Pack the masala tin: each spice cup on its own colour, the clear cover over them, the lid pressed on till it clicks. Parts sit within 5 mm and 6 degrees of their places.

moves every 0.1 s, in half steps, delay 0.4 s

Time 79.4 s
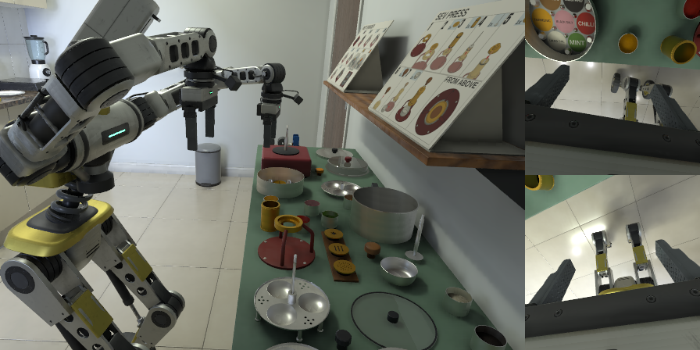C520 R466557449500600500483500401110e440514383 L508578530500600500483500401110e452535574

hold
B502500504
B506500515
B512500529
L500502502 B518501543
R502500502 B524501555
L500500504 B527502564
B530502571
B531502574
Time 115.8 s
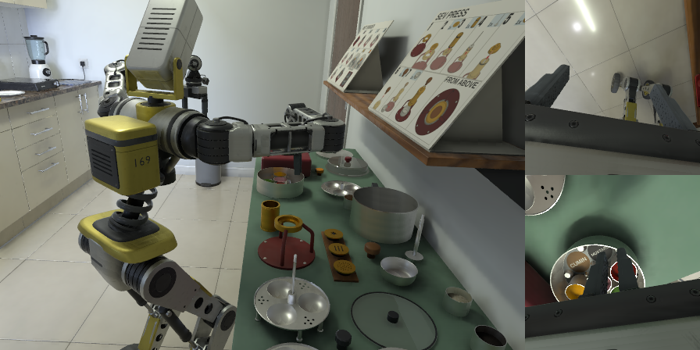C520 R539611544510599497469500405014e546556475 L430578617500600500578500437110e365535590

R597516462495506490500
R588516465497506492500
R566512475498504494500
R541506485
R518502495500500498500
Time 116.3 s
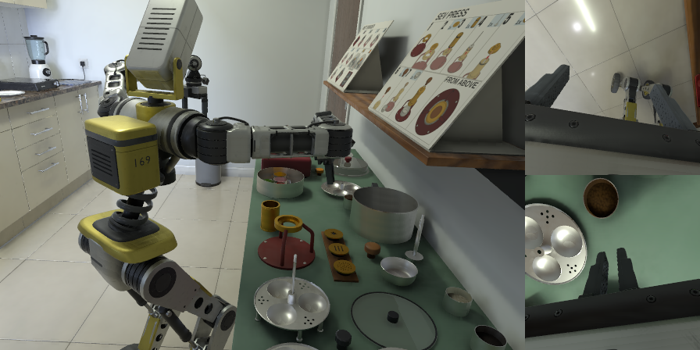C520 R567614534521597491462500407014e548557467 L430578617500600500578500437110e365535590

hold
R500500500
hold
R500502500
R500508502e500496504
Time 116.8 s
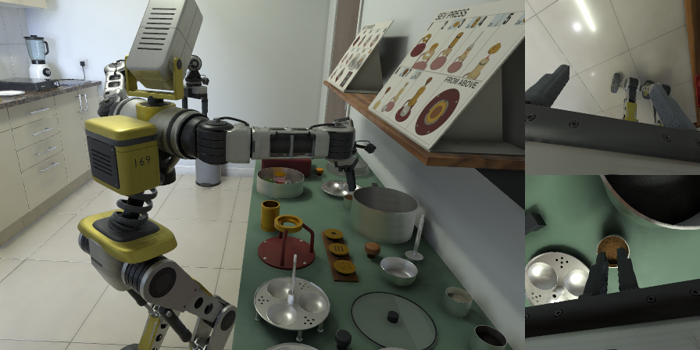C520 R582617528525596489460500409014e548558465 L430578617500600500578500437110e365535590

R500520502
R500532502
R500544500
R500536502
R500524502
R500510500
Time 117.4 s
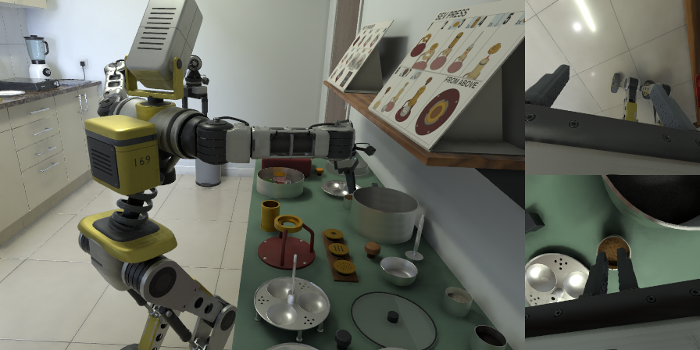C520 R582620528525596489460500409014e548558465 L430578617500600500578500437110e365535590

R500504498500500500515
R500500500
R500498500
hold
hold
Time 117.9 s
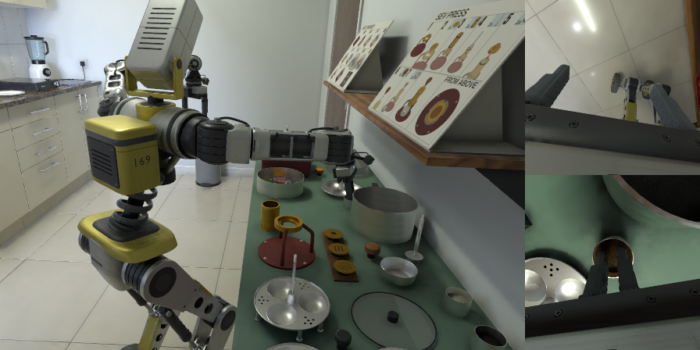C520 R582627528525596489460500409014e548561466 L430578617500600500578500437110e365535590

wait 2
R500484500
R496468502
R481452508
R461444513
R440442529
R425446546
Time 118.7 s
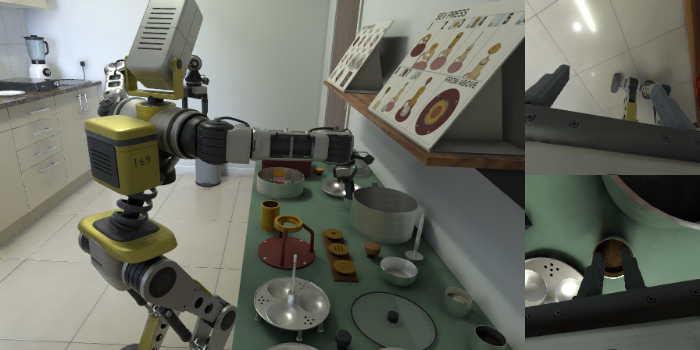C520 R582625528525596489460500409024e548561466 L430578617500600500578500437110e365535590

R420456562
R423466570
R426472576
R426474578
R424482578
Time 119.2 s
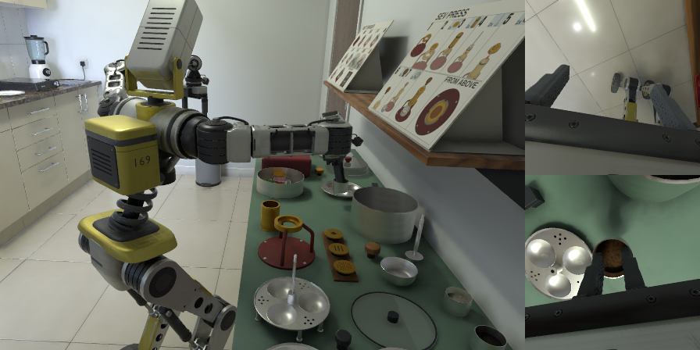C520 R570611534525596489460500409024e547555469 L430578617500600500578500437110e365535590

R424492576
R427504574
R433514567
R452518550
R470514530
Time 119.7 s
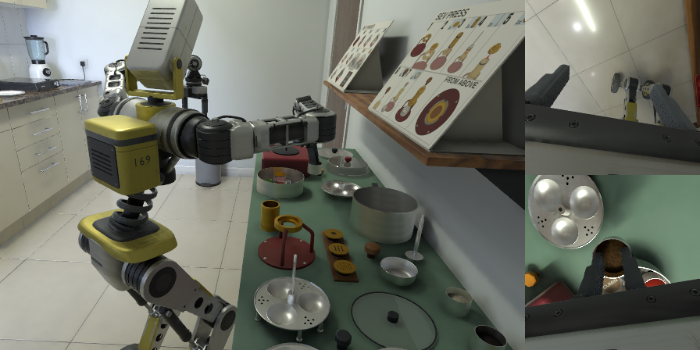C520 R550604554525596489459500409024e540552488 L430578617500600500578500437110e365535590

R487508513
hold
hold
hold
R500512500
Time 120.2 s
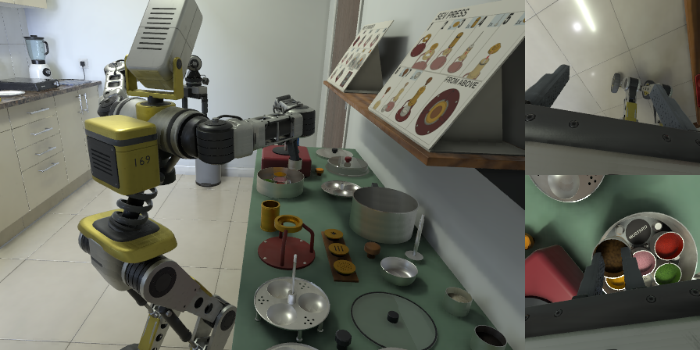C520 R535607569525596489459500409024e529554504 L430578617500600500578500437110e365535590

R498528500
R498552500
R498566500
R500560500
R500544500
